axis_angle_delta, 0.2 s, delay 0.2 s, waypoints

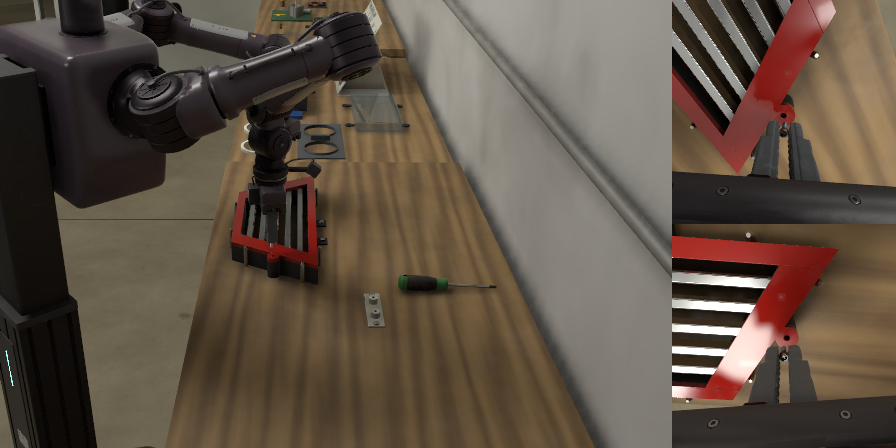R 344 -139 94, 0 0 -100, -52 -85 0, 8. L 592 148 93, 0 0 -100, -25 97 0, 8. Base. Camera -546 -1275 845, 61 65 -45, 74 -68 2

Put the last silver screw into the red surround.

right position: 0.1 -0.3 -1.0; rotation: 0.29 -0.07 -0.95 0.1; gripper: 0.0
left position: -0.1 0.0 -1.0; rotation: 0.13 0.10 -0.99 0.3; gripper: 0.0
base: 0.0 0.0 0.0
